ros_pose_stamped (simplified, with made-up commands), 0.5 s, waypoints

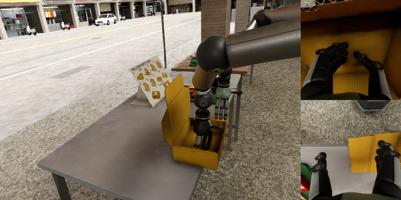R 471 -284 56, 0 1 -100, -5 100 1, 126, tips 0 -76 145, 23 74 146, 0 74 147, -23 74 147. L 507 30 19, 3 1 -100, 14 99 1, 12, tips 0 15 143, 23 -15 144, 0 -15 145, -23 -16 145. Base. Camera 298 830 614, 45 -80 -39, -89 -45 -9
right_pose: {position: {x: 0.4706, y: -0.2842, z: 0.0561}, orientation: {x: -0.025, y: 1.000, z: 0.003, w: 0.000}}
right_gripper: {position: 0.1261}
right_thumb: {thumb_x: 0.0000, thumb_y: -0.0762, thumb_z: 0.1452}
right_index: {index_x: 0.0230, index_y: 0.0741, index_z: 0.1464}
right_middle: {middle_x: 0.0000, middle_y: 0.0742, middle_z: 0.1466}
right_ring: {ring_x: -0.0230, ring_y: 0.0744, ring_z: 0.1465}
left_pose: {position: {x: 0.5066, y: 0.0301, z: 0.0190}, orientation: {x: 0.069, y: 0.997, z: 0.005, w: 0.013}}
left_gripper: {position: 0.0121}
left_thumb: {thumb_x: 0.0000, thumb_y: 0.0152, thumb_z: 0.1431}
left_index: {index_x: 0.0230, index_y: -0.0150, index_z: 0.1445}
left_middle: {middle_x: 0.0000, middle_y: -0.0147, middle_z: 0.1449}
left_ring: {ring_x: -0.0230, ring_y: -0.0159, ring_z: 0.1454}
base: {forward: 0.0000, left: 0.0000, turn_left: 0.000}

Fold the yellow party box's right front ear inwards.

right_pose: {position: {x: 0.4340, y: -0.3880, z: 0.0307}, orientation: {x: 0.047, y: 0.993, z: 0.108, w: 0.003}}
right_thumb: {thumb_x: 0.0000, thumb_y: -0.0760, thumb_z: 0.1452}
right_index: {index_x: 0.0230, index_y: 0.0747, index_z: 0.1462}
right_middle: {middle_x: 0.0000, middle_y: 0.0741, middle_z: 0.1466}
right_ring: {ring_x: -0.0230, ring_y: 0.0739, ring_z: 0.1467}
left_pose: {position: {x: 0.5067, y: 0.0355, z: 0.0092}, orientation: {x: 0.068, y: 0.997, z: 0.013, w: 0.015}}
left_gripper: {position: 0.0161}
left_thumb: {thumb_x: 0.0000, thumb_y: 0.0178, thumb_z: 0.1439}
left_index: {index_x: 0.0230, index_y: -0.0164, index_z: 0.1463}
left_middle: {middle_x: 0.0000, middle_y: -0.0169, middle_z: 0.1458}
left_ring: {ring_x: -0.0230, ring_y: -0.0163, ring_z: 0.1462}
